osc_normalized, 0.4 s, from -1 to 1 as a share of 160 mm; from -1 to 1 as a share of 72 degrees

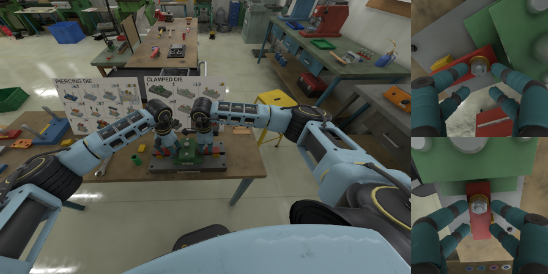R 455 -126 102, -3 -8 -100, 94 -33 0, 27, tips 19 -22 131, 19 22 131, -19 21 131, -19 -21 131. L 482 40 102, -6 6 -100, -68 -74 0, 27, tips 19 22 131, 19 -22 131, -19 -21 131, -19 21 131. Base. Camera 127 -22 624, 59 -18 -79, -28 -96 0

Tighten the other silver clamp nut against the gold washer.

[0.000, 0.000, 0.000, 0.000, 0.000, 0.000, 0.73, 0.000, 0.037, 0.000, 0.000, -0.042, 0.000, 0.000, -0.041, 0.000, 0.000, 0.038, 0.000, 0.006, 0.005, 0.003, 0.000, 0.001, -0.004, 0.68, 0.000, -0.036, 0.000, 0.000, 0.032, 0.000, 0.000, 0.038, 0.001, 0.000, -0.030, 0.003, 0.000, 0.000, 0.000]
